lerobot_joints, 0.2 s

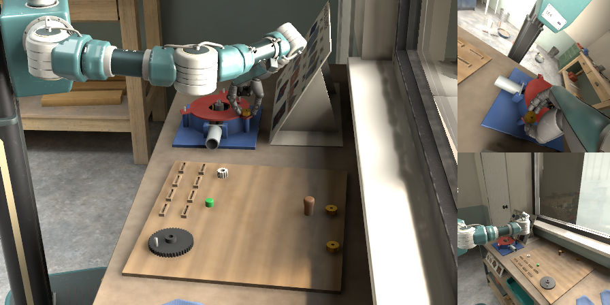R joints 86 25 -91 63 123 -102 -112, 541 -77 75, -2 1 -100, -89 47 2, 24, tips 15 27 124, 24 65 125, 6 67 125, -10 41 66, -22 39 59. Torso joints 614. Base. Camera 151 -1812 906, 17 86 -47, 98 -21 -3
{"j1.pos": 86.0, "j2.pos": 25.2, "j3.pos": -90.8, "j4.pos": 62.7, "j5.pos": 122.8, "j6.pos": -101.8, "j7.pos": -112.1, "grip.pos": 25, "thumb_x.pos": 14.9, "thumb_y.pos": 26.9, "thumb_z.pos": 124.3, "index_x.pos": 24.1, "index_y.pos": 64.6, "index_z.pos": 125.4, "middle_x.pos": 5.8, "middle_y.pos": 67.3, "middle_z.pos": 125.0, "ring_x.pos": -9.9, "ring_y.pos": 40.7, "ring_z.pos": 65.8, "little_x.pos": -21.7, "little_y.pos": 39.2, "little_z.pos": 59.3, "t1.pos": 614.4, "forward.pos": 0.0, "left.pos": 0.0, "turn_left.pos": 0.0}

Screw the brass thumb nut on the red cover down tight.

{"j1.pos": 86.3, "j2.pos": 24.4, "j3.pos": -91.0, "j4.pos": 61.9, "j5.pos": 122.0, "j6.pos": -103.1, "j7.pos": -114.0, "grip.pos": 17, "thumb_x.pos": 14.9, "thumb_y.pos": 30.8, "thumb_z.pos": 124.4, "index_x.pos": 24.1, "index_y.pos": 59.2, "index_z.pos": 125.4, "middle_x.pos": 5.8, "middle_y.pos": 63.3, "middle_z.pos": 125.0, "ring_x.pos": -9.9, "ring_y.pos": 40.7, "ring_z.pos": 65.9, "little_x.pos": -21.5, "little_y.pos": 39.2, "little_z.pos": 59.4, "t1.pos": 614.3, "forward.pos": 0.0, "left.pos": 0.1, "turn_left.pos": 0.0}
